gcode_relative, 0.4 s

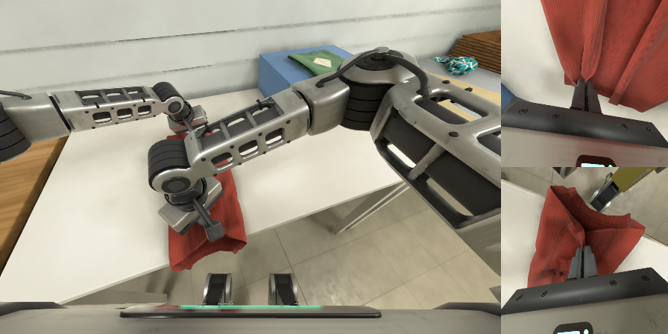R 265 111 824, 2 2 -100, -80 61 -1, 2. L 604 188 807, 45 -10 -89, -23 95 -22, 3. Base. Head 0 52. Camera 116 0 1215, 62 0 -78, 0 -100 0

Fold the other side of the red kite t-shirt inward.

T1 G91 G1 X0.3 Y-2.0 Z-0.4 A0.0 B0.0 C0.0 S1.9
T2 G91 G1 X1.5 Y-0.9 Z0.0 A0.0 B0.0 C0.0 S0.9
